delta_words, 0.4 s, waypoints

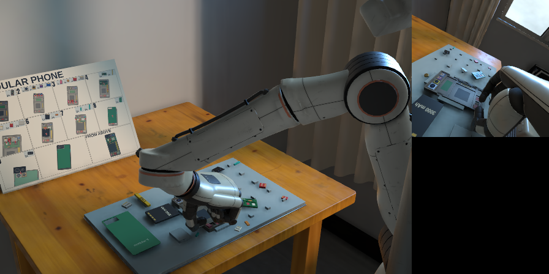R 8 730 987, -2 98 20, 83 -9 55, 4, tips 25 48 154, 25 85 157, 9 63 96, -14 57 85, -31 56 76. Camera 1511, 0 45 89, 100 0 0

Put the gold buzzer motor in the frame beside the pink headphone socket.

R right 7 up 16 near 10 tipnear 11 cw 1 tipright 1 close 1t500500500i500500500m500500507r500501505l501499508
